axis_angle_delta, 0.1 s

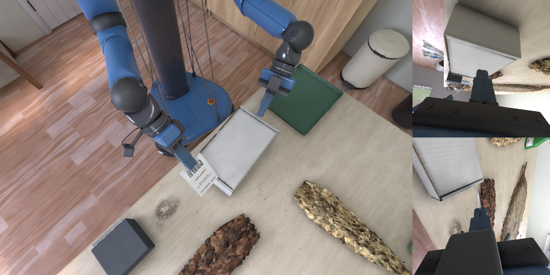R 543 -226 905, 69 19 -70, 67 19 72, 0. L 512 49 862, 33 -61 -72, 88 47 0, 0. Base. Camera 700 -264 1440, -33 19 -92, 54 84 -2

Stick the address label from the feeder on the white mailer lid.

right position: -0.1 5.3 -0.1; rotation: 0.45 0.18 0.87 1.1; gripper: 0.0
left position: 0.0 0.0 0.0; gripper: 0.0
base: 0.0 0.0 0.0
